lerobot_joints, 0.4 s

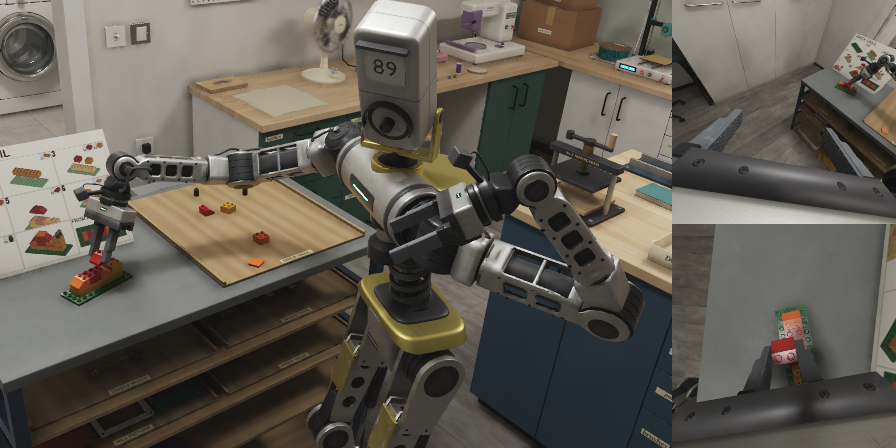R joints 54 42 -37 67 -113 80 -28, 598 -329 94, 33 26 -91, 60 -80 -1, 31. L joints 101 132 -35 132 -40 80 -10, 202 344 453, 80 -30 -52, -42 -90 -13, 110. Torso joints 464. Base. Camera 663 1190 985, -34 -81 -47, -93 35 7
{"right_j1.pos": 54.2, "right_j2.pos": 41.6, "right_j3.pos": -37.1, "right_j4.pos": 66.6, "right_j5.pos": -113.3, "right_j6.pos": 80.3, "right_j7.pos": -27.6, "right_grip.pos": 28, "left_j1.pos": 101.0, "left_j2.pos": 132.0, "left_j3.pos": -34.9, "left_j4.pos": 131.8, "left_j5.pos": -39.8, "left_j6.pos": 79.5, "left_j7.pos": -10.1, "left_grip.pos": 100, "t1.pos": 463.9, "forward.pos": 0.0, "left.pos": 0.0, "turn_left.pos": 0.0}

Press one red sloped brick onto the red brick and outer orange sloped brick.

{"right_j1.pos": 59.8, "right_j2.pos": 35.1, "right_j3.pos": -39.4, "right_j4.pos": 53.4, "right_j5.pos": -115.7, "right_j6.pos": 77.0, "right_j7.pos": -31.8, "right_grip.pos": 0, "left_j1.pos": 101.1, "left_j2.pos": 132.0, "left_j3.pos": -35.0, "left_j4.pos": 131.8, "left_j5.pos": -39.8, "left_j6.pos": 79.6, "left_j7.pos": -10.2, "left_grip.pos": 100, "t1.pos": 463.9, "forward.pos": 0.0, "left.pos": 0.0, "turn_left.pos": 0.0}
